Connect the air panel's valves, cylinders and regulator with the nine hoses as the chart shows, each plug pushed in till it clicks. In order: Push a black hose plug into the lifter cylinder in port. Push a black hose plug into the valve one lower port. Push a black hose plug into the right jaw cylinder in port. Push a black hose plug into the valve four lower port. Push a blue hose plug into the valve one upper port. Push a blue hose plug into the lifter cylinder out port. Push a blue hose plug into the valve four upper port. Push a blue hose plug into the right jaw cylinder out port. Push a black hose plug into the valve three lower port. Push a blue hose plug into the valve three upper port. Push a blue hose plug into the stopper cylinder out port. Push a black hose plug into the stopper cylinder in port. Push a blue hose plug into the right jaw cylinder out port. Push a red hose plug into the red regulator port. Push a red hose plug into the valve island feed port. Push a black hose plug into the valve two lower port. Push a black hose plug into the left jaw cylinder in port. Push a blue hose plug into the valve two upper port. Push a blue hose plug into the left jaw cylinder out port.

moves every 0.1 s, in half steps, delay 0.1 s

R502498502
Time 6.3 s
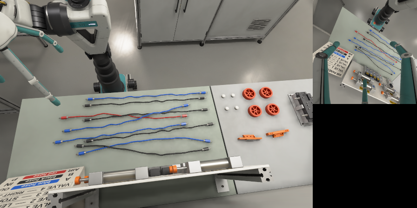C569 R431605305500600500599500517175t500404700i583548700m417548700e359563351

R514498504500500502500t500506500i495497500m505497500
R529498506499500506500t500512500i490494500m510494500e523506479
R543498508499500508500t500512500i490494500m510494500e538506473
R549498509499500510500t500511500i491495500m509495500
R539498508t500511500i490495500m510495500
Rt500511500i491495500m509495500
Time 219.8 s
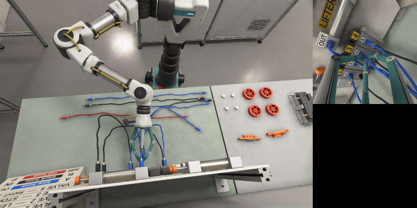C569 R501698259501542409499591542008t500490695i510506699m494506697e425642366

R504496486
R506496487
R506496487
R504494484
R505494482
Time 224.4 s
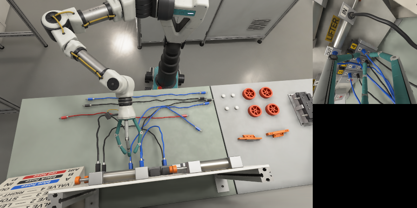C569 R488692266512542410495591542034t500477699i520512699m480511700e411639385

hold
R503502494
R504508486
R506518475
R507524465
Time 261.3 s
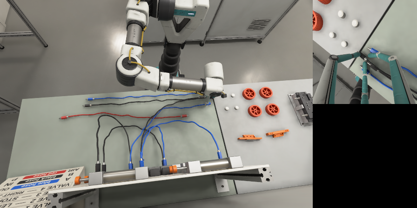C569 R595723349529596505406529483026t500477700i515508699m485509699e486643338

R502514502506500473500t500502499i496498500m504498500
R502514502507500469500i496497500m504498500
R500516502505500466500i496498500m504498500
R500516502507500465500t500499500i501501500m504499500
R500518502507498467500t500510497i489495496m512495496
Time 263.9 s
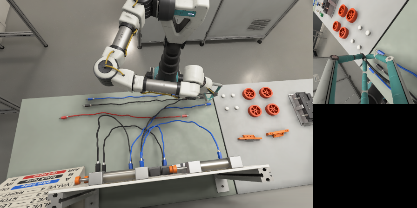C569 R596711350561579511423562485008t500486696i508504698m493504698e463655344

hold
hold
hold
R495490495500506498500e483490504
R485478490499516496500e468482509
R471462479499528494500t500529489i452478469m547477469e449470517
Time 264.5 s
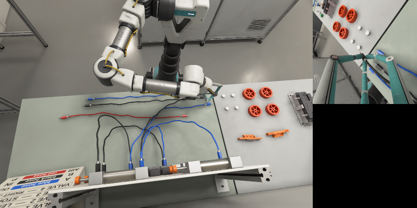C569 R595710349562578509423562488008t500486696i508504698m493504698e461654344

R461450474497538491500
R454444469498544490500
R452440467498548490500
R452438467498548490500
R452438467498548490500i451478468m548478468
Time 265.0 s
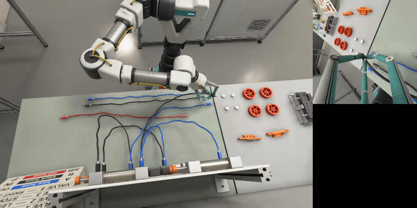C569 R586699341567574489427568509008t500486696i508504698m493504698e449646349

R455438465498548490500
R455438465498548490500
R455438465498548490500t500528489m547478469
R455438463496548489500
R456438459496548489500e472462522
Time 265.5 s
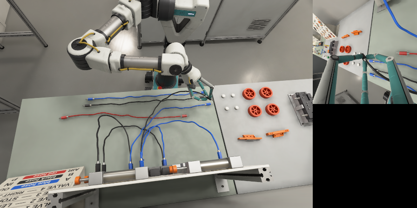C569 R576687332565568466439573530008t500486696i508504698m493504698e441638354

R454438455496548489500
R452438442495548491500
R446440425493548491500
R440446412491548491500t500527489i450478467m548478468
R435454403487546490500e475490521
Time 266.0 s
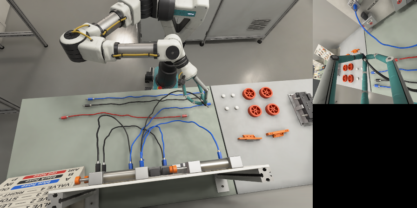C569 R565675318554562443457578545008t500486696i507504698m493504698e437632357

R434466401487546492500e484490516
R436474401485548494500
R443482407487548494500
R449488409487548494500
R451494408488550496500
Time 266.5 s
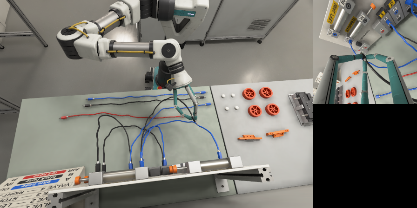C569 R551669297536554424477584548008t500486696i507505698m493504698e437631358

R454498404488548496500e530504478
R463508393490544497500t500526490m548479468e538508473
R474516387490538499500e543514470
R487522399e536520475
R495522422496514499500
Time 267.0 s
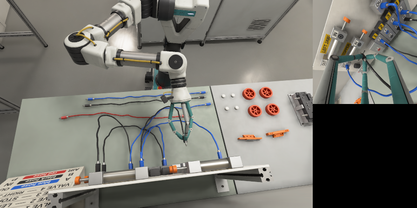C569 R542671275514548413492588547008t500486696i507505698m493504698e445633352

R501512456
R503504480
hold
hold
hold
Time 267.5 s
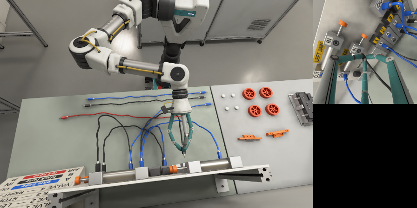C569 R542673269512547413494588547008t500486696i507505698m493504698e446635351

Rt500525491i450479467m549479467
hold
hold
R503496505
hold
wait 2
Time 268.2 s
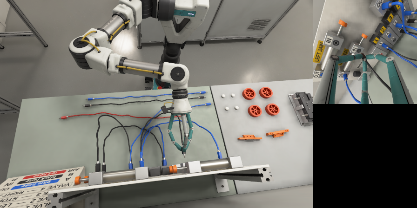C569 R542673269512547413494588547008t500486697i507505698m493504698e446635351

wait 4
R502496498
R503496494t500524492m550480467
R503496490502498502500
R504496488
R504496486
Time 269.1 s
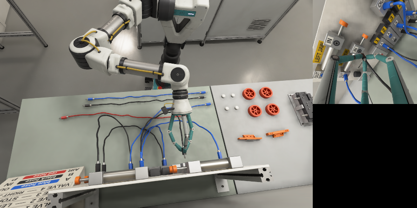C569 R542672267512548413493588547008t500485697i507504698m493504698e447635351

R504496486
R504496486
R504498486
R504498486
R506498487
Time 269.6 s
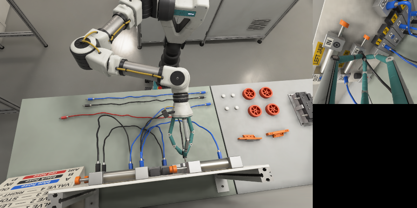C569 R543672264512548413493588548008t500485697i507504698m493504698e448635350

R504496486
R504496486
R504496486
R505496482i450480468
R505496481
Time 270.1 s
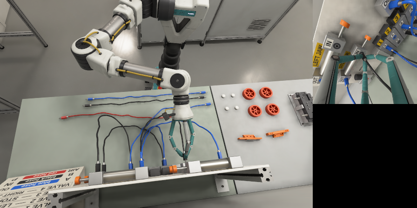C569 R543672262512548413493588548008t500486697i507505698m493505698e449635350

R505494481
R503494478
R504496476
R504496474t500520492m551478466
R504496476t500529486i457470471m545471471
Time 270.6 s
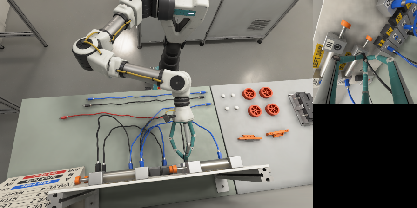C569 R543672260513549413493587548009t500489696i506509698m492507698e450636349

hold
hold
hold
R501500492
R502502498
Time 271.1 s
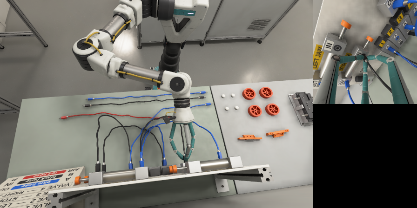C569 R544672260513549414493587548008t500490695i507508698m492507698e450636349

R501502504e491498505
R501500508e491496505
Rt500529486i457473471m545474471
R501498506
hold
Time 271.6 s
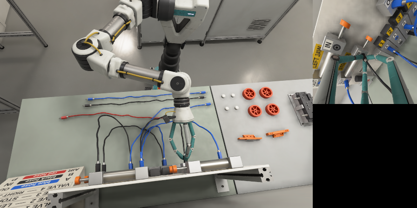C569 R543672260512548413493588548008t500488696i507506698m491505698e449635349

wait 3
Rt500516494i477486489m524487489
Rt500501500i500500501m501500500
Rt500499500i501500500m499500500
Rt500499500i501501500m499501500
Rt500499499i501501499m499500499
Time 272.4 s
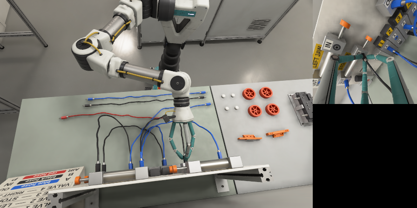C569 R543672261512548413493588548014t500485696i509507699m489506699e449635350

Rt500498499i501501499m499501499
Rt500492501i509504500m492505500
Rt500491503i509504501m492505501
Rt500494503i508503501
hold
R502494514t500501501
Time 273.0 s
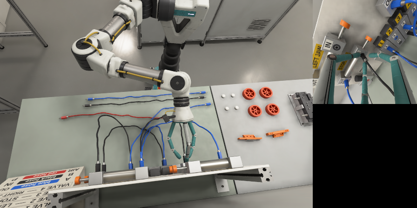C569 R543672261512548413493588548033t500476699i519512699m481511699e449635350

R499490534
R497472562500498500500
R495448588502496500500
R503438602506488503500e464462527
R515448605513478506500e463458529
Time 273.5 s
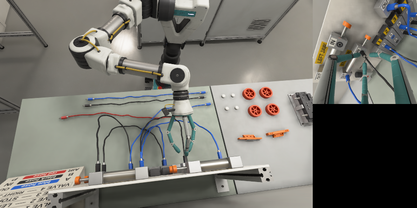C569 R542668270514548414492588548033t500477699i520512699m480511699e445632352

R530470597519466509500
R539486589523460511500
R545498581523456511500
R545502577523456511500
R545506575523456511500
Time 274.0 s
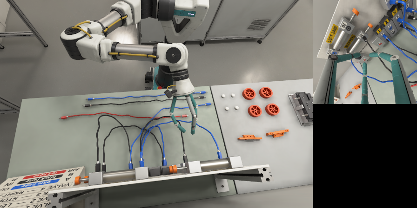C569 R549664289529560425475580554033t500477699i520512699m480511699e441627356

R546508574523456511500
R548510572523456511500
R550510570523454511500
R553512568522454513500
R553516568520454515500e525506483
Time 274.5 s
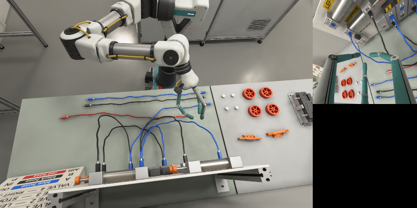C569 R559667305543573447452568555033t500477699i520512699m480511699e442628355

R555520567518456517500
R557524567518456517500
R557526563515456518500
R560530559513456520500
R560534555511456520500
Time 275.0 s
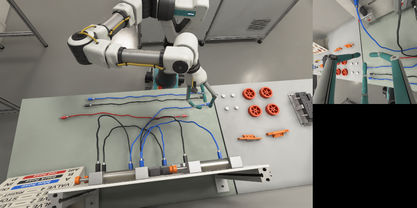C569 R570672319546584471429555544033t500477699i520512699m480511699e452629349

R561540552511456522500
R558544547509456522500
R552548542505454523500
R549552540502454525500
R545554537502456525500
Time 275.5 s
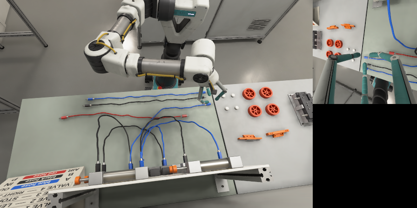C569 R581681330539591489411540522033t500477699i520512699m480511699e467631343

R545558535502456525500
R543562535502458525500
R543570535500458524500
R542584532500460524500
R536588528499468518500
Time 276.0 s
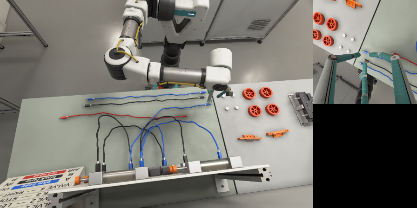C569 R588695337524597500403524494033t500477699i520512699m480511699e484634339

R526582518500480512500
R515560510
R507534507500496502500
hold
hold
